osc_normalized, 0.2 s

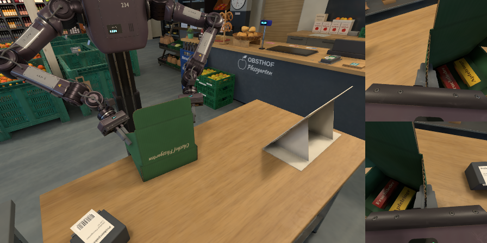R 533 -145 973, 68 34 -65, 47 -88 4, 2. L 532 143 973, 69 -34 -64, -47 -88 -4, 2. Base. Camera 1169 -241 1427, -75 39 -53, 49 87 -5

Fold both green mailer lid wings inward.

[-0.037, 0.047, -0.009, 0.029, -0.044, -0.276, 1.00, -0.035, -0.044, -0.010, -0.026, -0.043, 0.280, 1.00, 0.000, 0.000, 0.000]
